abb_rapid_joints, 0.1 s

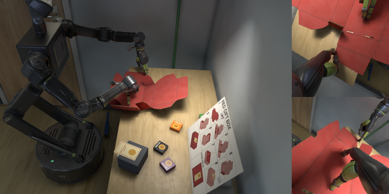R joints 51 21 -49 80 75 -79 -47, 500 -44 799, -1 -3 -100, 4 100 -3, 96, tips 15 -13 123, 24 106 124, 8 106 125, -10 40 66, -21 39 60. L joints 58 33 -47 77 59 -97 -6, 524 248 832, -40 29 -87, -71 51 50, 40, tips 26 -84 90, 18 -141 100, 5 -136 117, -9 -38 59, -21 -38 54. Torso joints 369. Base. Camera 641 -1244 1888, -2 74 -67, 100 5 2
T_ROB_R: MoveAbsJ [50.9,20.9,-49.3,79.5,74.7,-78.8,-46.9], vmax, fine, tool0;
T_ROB_R: g_MoveTo 96.0;
T_ROB_R: Set_thumb [15.1,-12.7,122.6];
T_ROB_R: Set_index [23.9,105.8,124.3];
T_ROB_R: Set_middle [8.0,105.7,125.2];
T_ROB_R: Set_ring [-9.7,40.2,66.1];
T_ROB_R: Set_little [-21.0,39.1,59.6];
T_ROB_L: MoveAbsJ [57.8,33.5,-47.5,77.1,58.7,-97.0,-6.1], vmax, fine, tool0;
T_ROB_L: g_MoveTo 39.6;
T_ROB_L: Set_thumb [26.0,-83.8,90.4];
T_ROB_L: Set_index [18.2,-140.8,100.1];
T_ROB_L: Set_middle [4.6,-136.1,116.9];
T_ROB_L: Set_ring [-9.5,-37.5,58.9];
T_ROB_L: Set_little [-21.3,-37.9,54.3];
Set_torso [368.6];
Set_base [0.0,0.0,0.0];

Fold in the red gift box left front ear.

T_ROB_R: MoveAbsJ [49.5,21.2,-48.9,78.6,75.1,-77.6,-48.3], vmax, fine, tool0;
T_ROB_R: Set_thumb [15.2,-12.7,122.7];
T_ROB_R: Set_index [24.1,105.4,124.1];
T_ROB_R: Set_middle [5.0,104.7,126.2];
T_ROB_R: Set_ring [-9.7,39.5,65.6];
T_ROB_R: Set_little [-20.8,39.1,59.6];
T_ROB_L: MoveAbsJ [60.9,33.7,-48.4,77.0,60.8,-99.5,-5.5], vmax, fine, tool0;
T_ROB_L: Set_thumb [26.1,-84.0,90.2];
T_ROB_L: Set_index [17.4,-140.8,99.4];
T_ROB_L: Set_middle [3.6,-137.1,115.9];
T_ROB_L: Set_ring [-9.6,-37.5,58.6];
T_ROB_L: Set_little [-20.3,-37.5,54.1];
Set_torso [369.6];
Set_base [0.1,0.0,0.0];
